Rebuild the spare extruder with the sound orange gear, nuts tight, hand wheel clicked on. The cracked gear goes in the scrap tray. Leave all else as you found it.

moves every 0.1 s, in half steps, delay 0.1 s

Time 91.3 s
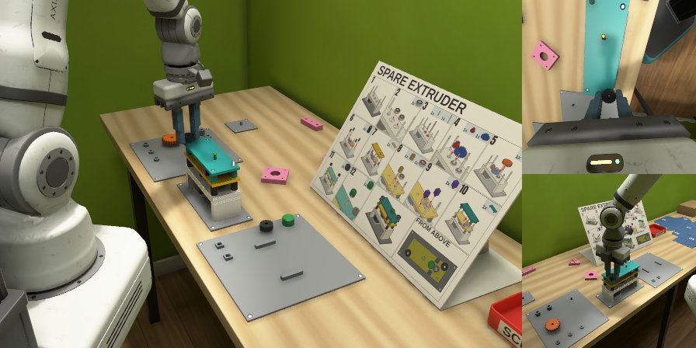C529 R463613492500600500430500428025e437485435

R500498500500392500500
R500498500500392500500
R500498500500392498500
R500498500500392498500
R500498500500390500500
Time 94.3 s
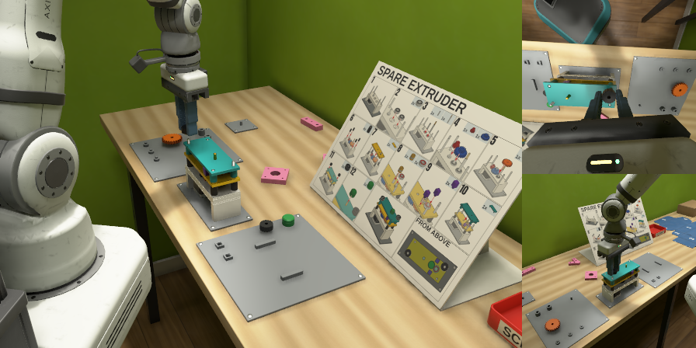C529 R464607490500600500445500583025e436483430

R532500451500538500500
R532500451500538498500
R532500451498536498500
R532500451498536500500
R532498451500538500500
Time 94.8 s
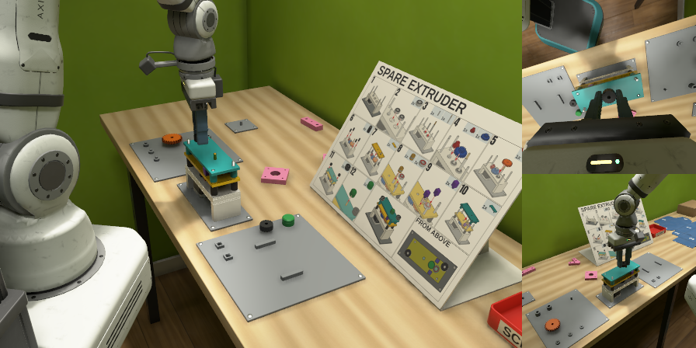C529 R472607478500600500475500597025e437481423

R532498451500538500500
R532500451500536500500
R532500451498536500500
R532500451498536500500
R532500451500538500500
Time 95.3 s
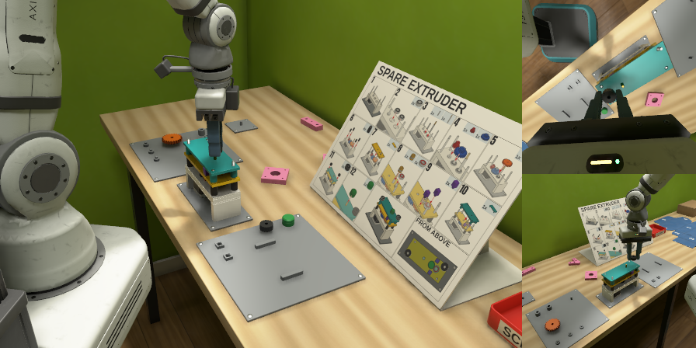C529 R480607465500600500508500600025e438480418

R532502451500538498500
R532508453500536498500
R530516455498536500500
R528528461498538500500
R523538467500538500500
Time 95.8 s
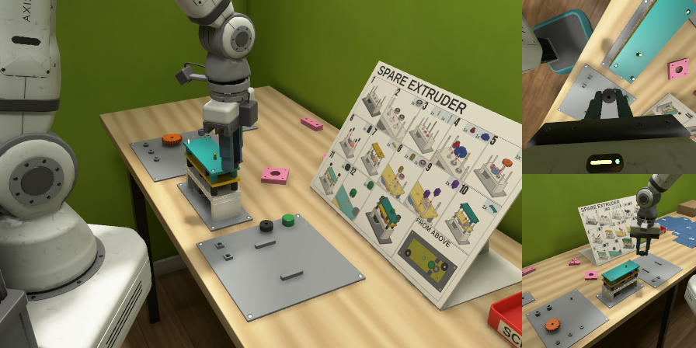C529 R488608453500600500541500591025e440480414

R515546477500536500500
R511552482500536500500
R506556492500536498500
R502558496500538498500
R500556500500536500500
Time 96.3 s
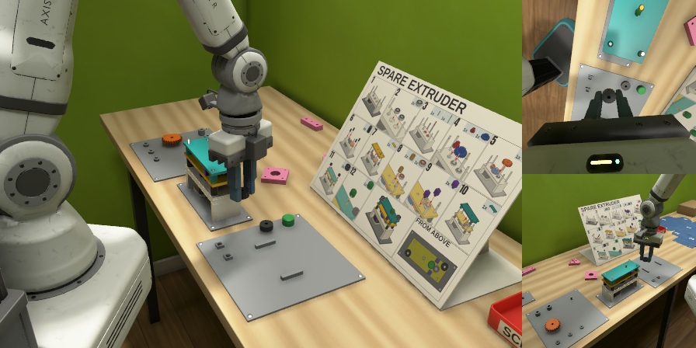C529 R492621447500600500569500573025e451483419

R500556500500536500500
R500556500500534500500
R500552500500528500500
R500546500500516500500
R502538500
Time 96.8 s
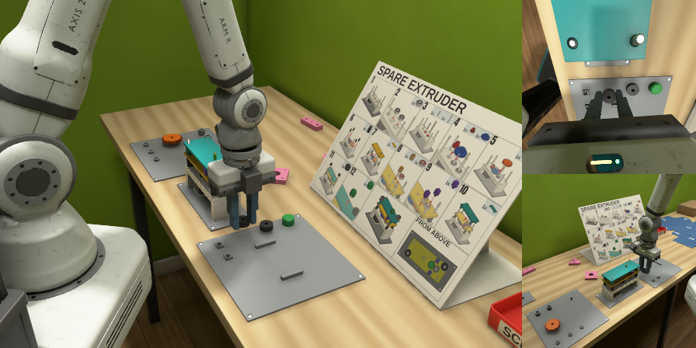C529 R492636447500600499588500548025e463490428

R500522500
hold
R500502500
hold
R500500500
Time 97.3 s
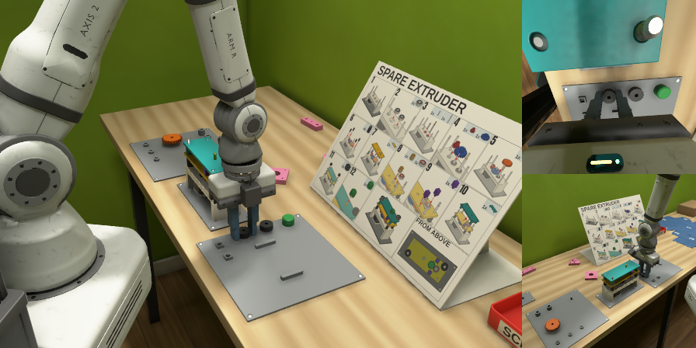C529 R492641447500600500589500546025e467493431

hold
hold
hold
R500500500500500500514
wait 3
R500498500
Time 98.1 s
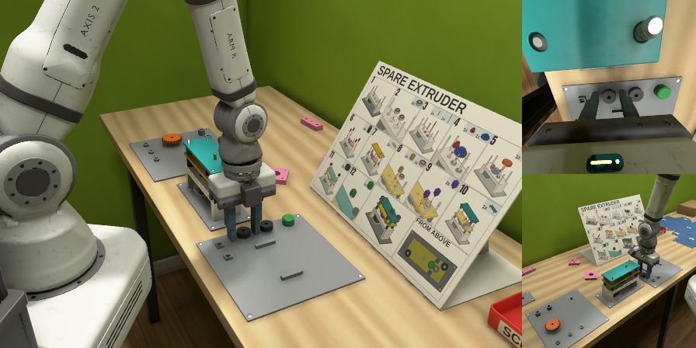C529 R492641447500600500589500546039e467493431

R500480500
R500456500
R500424500
R498402500
R496390508
